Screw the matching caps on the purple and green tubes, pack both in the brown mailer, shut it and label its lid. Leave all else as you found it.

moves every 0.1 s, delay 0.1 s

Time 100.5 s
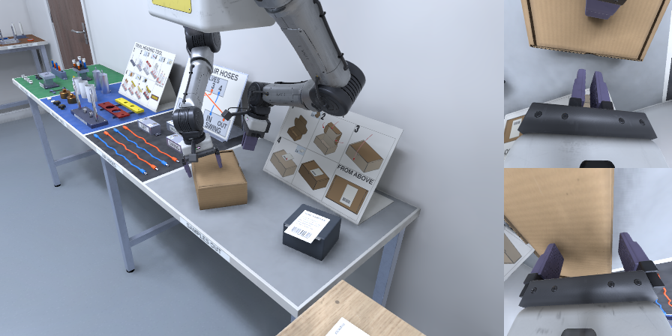C529 R460651516521598505405521477092e458561580 L495636521473596499485497599012e548565458

R493477498499471501500e474502508 L501502461510539510500e501519419
R492485500499461502500e468507503 L502502459510545513500e490518409
R494493499499456501500e467509498 L504503459509547515500e479513408
R495497500499459501500e472509496 L506502461509547517500e470507412
R495498500499466501500e478506496 L506502461508546519500e462502417
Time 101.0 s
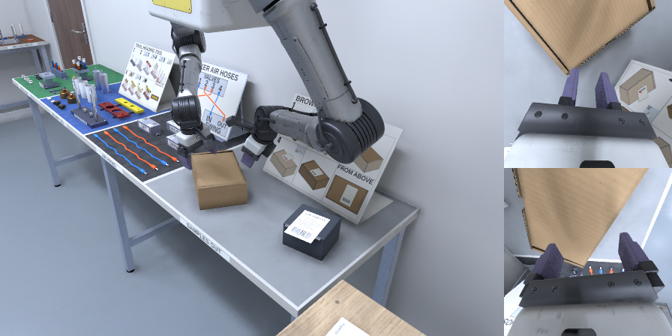C529 R457642515512598513436518425092e445562583 L497636501468587538559487580030e546573416

R497498500500476501500e484504497 L507502462507545522500e457496425
R498498500500484501500 L507502462508544524500e454491433
R500499501500491500500 L508502462508542526500e455487441
L509502460509541529500e458484449
R500500500 L510502459510539531500
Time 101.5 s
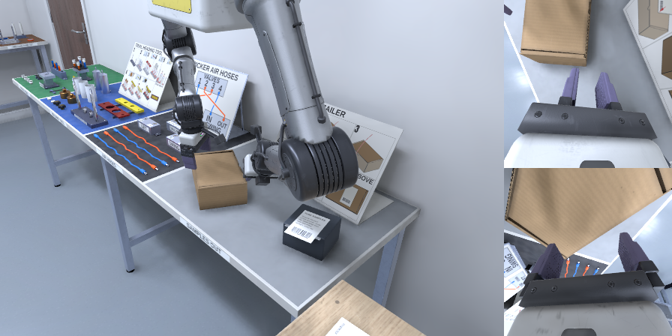C529 R456641515506599516466517408092e437564582 L502637478480564574597525504030e520568372

L511502457511538531500
L513502455512537532500
L513503452515535532500
L516504448517535531500
L517504444519535530500
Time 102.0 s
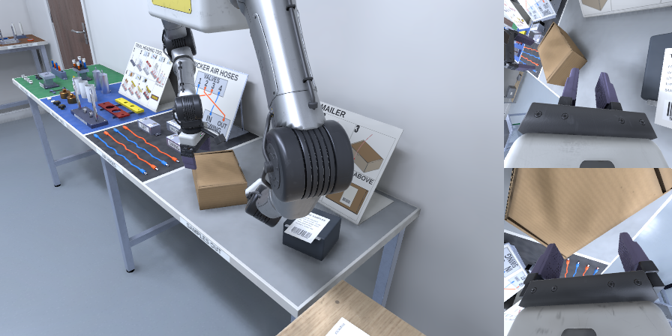C529 R456641515506599516465517408092e437564582 L508638455504541591558574465030e517559360

L517504442522535526500
L519505444523534522500e479503498
L518507450522530517500
L517509460520525512500
L515512480514517507500
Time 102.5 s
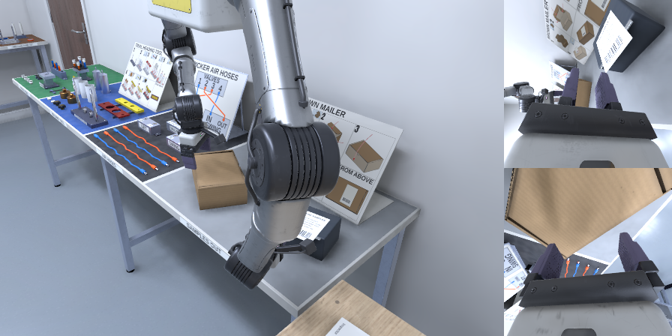C529 R456641515506599516465517408092e437564582 L518641426547515587502598483030e512558358

L511514497507509504500
L507510504
hold
L500500500500500500500
L499500500
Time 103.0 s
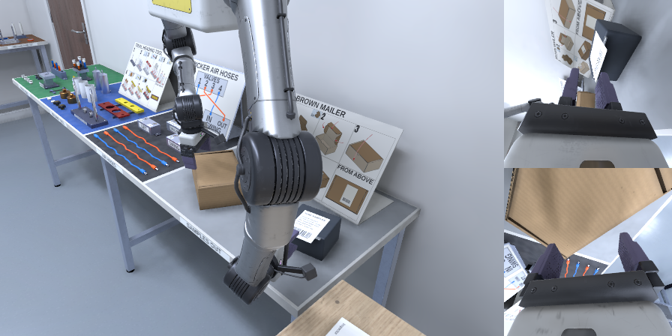C529 R456641515506599516465517408092e437564581 L522645423556509582495600493030e508563363

hold
L500501501
L504508506
L508514512
L513516519
L514514520
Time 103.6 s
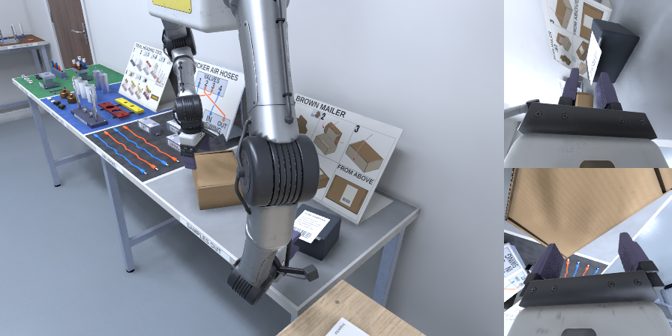C529 R456641515506599516465517408092e437564581 L525649427556509582495600493030e508566366

L513509518
L510503513
L505500507
hold
hold
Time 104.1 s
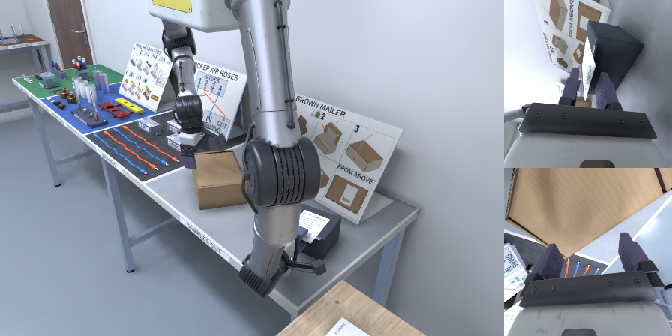C529 R456641515506599516465517408092e437564581 L530652434556509582495600493030e510570372

L500500500500500500470
hold
hold
hold
hold
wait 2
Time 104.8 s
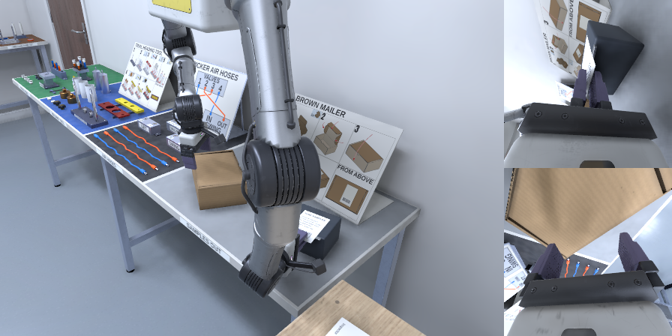C529 R456641515506599516465517408092e437564581 L530652434556509582495600493005e510570372

hold
hold
hold
L502492503
L504481507
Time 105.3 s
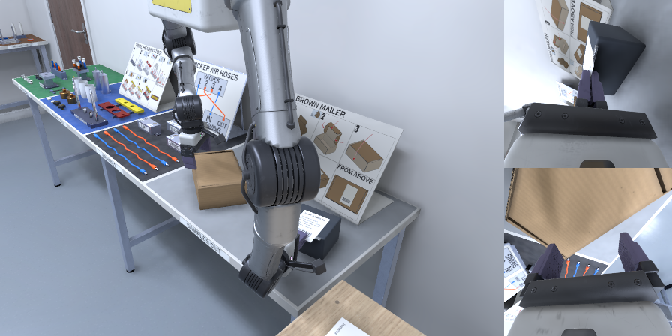C529 R456641515506599516465517408092e437564581 L530652434556508582495600493000e510570372

L508470511
L510465513e508480477
L508466510
L505471508
L503477505503497499500
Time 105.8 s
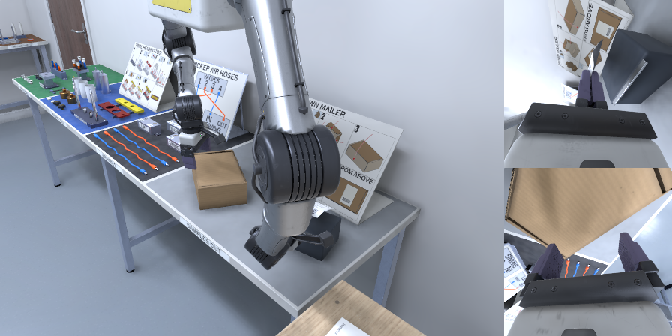C529 R456641515506599516465517408092e437564581 L533635439556509582495600492000e514561362

L501484501504495498500
L500492499
L499497500
hold
hold
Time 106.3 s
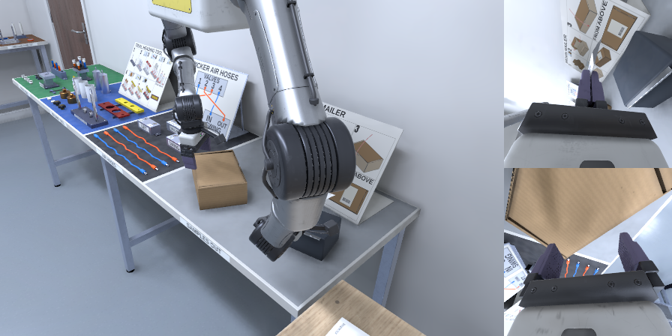C529 R456641515506599516465517408092e437564581 L534629440553505585496600496000e517557359

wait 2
L501500500
hold
L501501500
hold
L500500500
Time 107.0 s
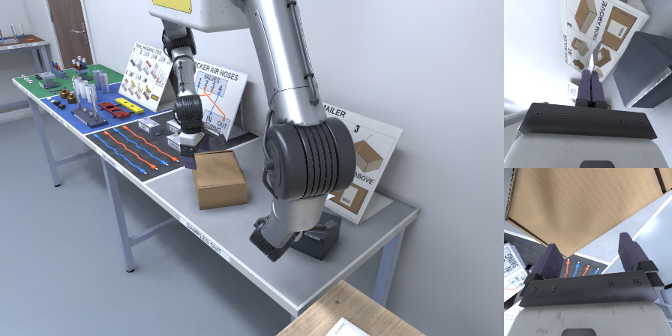C529 R456641515506599516465517408092e437564581 L534630440553505585497600496000e517557359

hold
B501497505
B502488519
B503477537
L499500503501500500500 B504468550
B503466553
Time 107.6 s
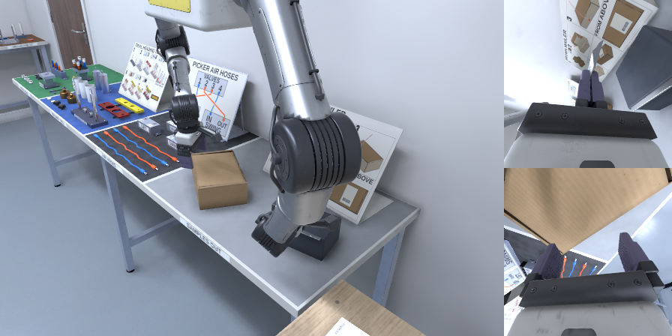C529 R451641517505599516470517406092e428564583 L533629447548505588497600495000e521557365

B501470545
B500480530
L501500499
hold
hold
